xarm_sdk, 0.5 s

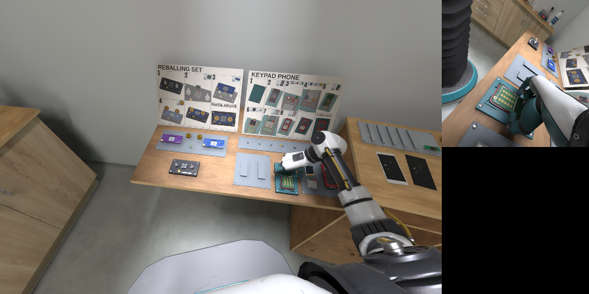R 393 -367 13, -5 1 -100, 32 95 -1, 25, tips 16 19 107, 16 73 108, 6 44 65, -10 42 58, -22 41 53. Base. Camera 65 -21 701, 61 -12 -78, -20 -98 0
arm.set_servo_cartesian([392.8, -366.7, 12.7, -179.7, -3.2, 161.3])
arm.set_gripper_position(219)
arm.move_thumb(16.4, 19.1, 106.8)
arm.move_index(16.4, 73.5, 107.9)
arm.move_middle(6.3, 44.3, 64.9)
arm.move_ring(-10.3, 41.7, 58.3)
arm.move_little(-21.6, 40.6, 52.9)
base.move(0.0, 0.0, 0.0)

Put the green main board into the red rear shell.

arm.set_servo_cartesian([393.0, -366.7, 12.3, -179.6, -3.1, 161.3])
arm.set_gripper_position(263)
arm.move_thumb(15.4, 16.2, 107.7)
arm.move_index(16.4, 76.2, 107.9)
arm.move_middle(6.3, 43.8, 65.6)
arm.move_ring(-10.1, 41.6, 58.4)
arm.move_little(-21.2, 40.5, 52.7)
